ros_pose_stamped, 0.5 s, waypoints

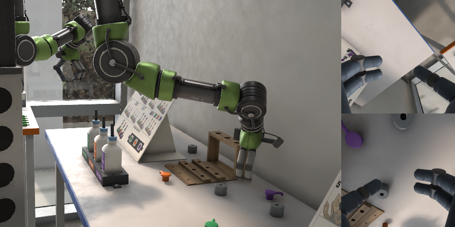R 402 -480 83, -2 1 -100, -90 -43 1, 46, tips 0 -33 130, 12 31 131, -12 31 131. L 367 385 243, 0 0 -100, -34 94 0, 45, tips 0 32 130, 12 -31 131, -12 -31 131. Base. Camera -479 -1051 464, 69 69 -20, 71 -70 5
right_pose: {position: {x: 0.4015, y: -0.4797, z: 0.0830}, orientation: {x: -0.845, y: 0.535, z: 0.013, w: 0.000}}
right_gripper: {position: 0.0464}
right_thumb: {thumb_x: 0.0000, thumb_y: -0.0325, thumb_z: 0.1299}
right_index: {index_x: 0.0115, index_y: 0.0312, index_z: 0.1310}
right_middle: {middle_x: -0.0115, middle_y: 0.0307, middle_z: 0.1308}
left_pose: {position: {x: 0.3672, y: 0.3847, z: 0.2427}, orientation: {x: 0.173, y: -0.985, z: 0.002, w: 0.001}}
left_gripper: {position: 0.0454}
left_thumb: {thumb_x: 0.0000, thumb_y: 0.0317, thumb_z: 0.1295}
left_index: {index_x: 0.0115, index_y: -0.0308, index_z: 0.1308}
left_middle: {middle_x: -0.0115, middle_y: -0.0308, middle_z: 0.1308}
base: {forward: 0.0000, left: 0.0000, turn_left: 0.000}

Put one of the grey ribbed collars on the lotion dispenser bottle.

right_pose: {position: {x: 0.4238, y: -0.5683, z: 0.0300}, orientation: {x: -0.782, y: 0.623, z: 0.015, w: -0.020}}
right_gripper: {position: 0.0463}
right_thumb: {thumb_x: 0.0000, thumb_y: -0.0326, thumb_z: 0.1298}
right_index: {index_x: 0.0115, index_y: 0.0313, index_z: 0.1310}
right_middle: {middle_x: -0.0115, middle_y: 0.0305, middle_z: 0.1306}
left_pose: {position: {x: 0.3672, y: 0.3842, z: 0.2428}, orientation: {x: 0.173, y: -0.985, z: 0.002, w: 0.002}}
left_gripper: {position: 0.0452}
left_thumb: {thumb_x: 0.0000, thumb_y: 0.0319, thumb_z: 0.1291}
left_index: {index_x: 0.0115, index_y: -0.0308, index_z: 0.1301}
left_middle: {middle_x: -0.0115, middle_y: -0.0308, middle_z: 0.1301}
base: {forward: 0.0000, left: -0.0001, turn_left: 0.000}
